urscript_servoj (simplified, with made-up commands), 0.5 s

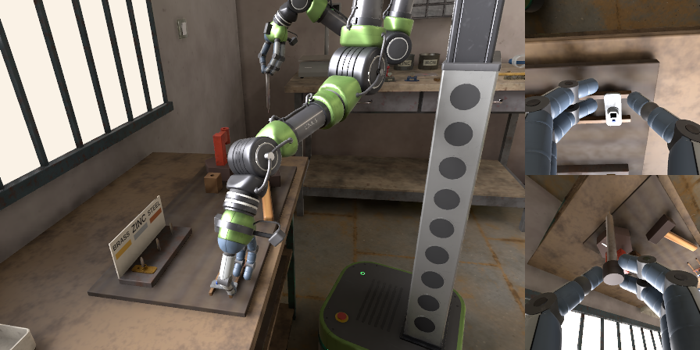R joints -35 3 123 -22 -86 -119, 468 42 1125, 14 37 -92, -92 39 2, 13, tips 0 -16 145, 12 14 147, -12 13 146. L joints 75 3 76 -18 -41 -144, 192 672 841, 10 2 -100, -16 99 1, 30, tips 0 24 145, 12 -23 147, -12 -23 146. Torso joints 796. Base. Camera -143 1094 1300, 48 -77 -42, -86 -51 -6
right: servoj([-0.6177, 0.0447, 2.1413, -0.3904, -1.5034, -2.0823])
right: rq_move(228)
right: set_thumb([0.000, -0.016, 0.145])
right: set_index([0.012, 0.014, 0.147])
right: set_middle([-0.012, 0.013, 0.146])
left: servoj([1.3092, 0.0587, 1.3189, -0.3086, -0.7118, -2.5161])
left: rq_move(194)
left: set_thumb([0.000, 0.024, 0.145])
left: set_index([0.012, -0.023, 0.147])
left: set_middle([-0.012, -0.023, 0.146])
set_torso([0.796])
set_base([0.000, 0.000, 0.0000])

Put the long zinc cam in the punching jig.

right: rq_move(255)
right: set_thumb([0.000, -0.010, 0.143])
right: set_index([0.012, 0.007, 0.144])
right: set_middle([-0.012, 0.008, 0.144])
left: servoj([1.3090, 0.0632, 1.3006, -0.3142, -0.6978, -2.5078])
left: rq_move(210)
left: set_thumb([0.000, 0.020, 0.145])
left: set_index([0.012, -0.018, 0.147])
left: set_middle([-0.012, -0.019, 0.146])
set_base([0.000, 0.000, 0.0001])
